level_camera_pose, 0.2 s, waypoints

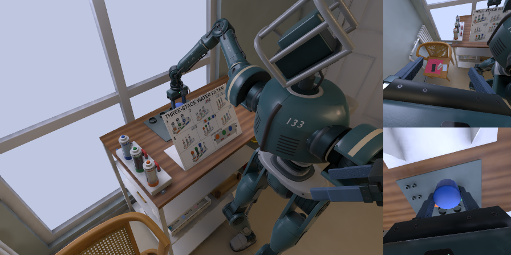R -102 727 1055, 1 100 0, -76 1 -65, 58. L 243 367 262, -70 60 39, 67 38 63, 110. Base. Camera 882, -3 64 77, 100 4 0
R474682514501600500424501435058 L561592316430560539567538563110 B500500500

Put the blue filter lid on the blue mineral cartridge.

R466676505501600500437501423054
